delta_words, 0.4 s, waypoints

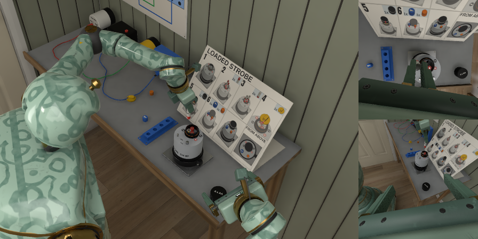R 132 860 592, -26 53 81, 86 -26 45, 110. L 48 976 995, 28 94 16, 50 0 -87, 12. Base. Camera 1186, 1 72 69, 100 -1 0

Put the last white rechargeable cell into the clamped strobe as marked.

R right 0 L right 25 down 10 near 35 cw 3 close 6 B500500500
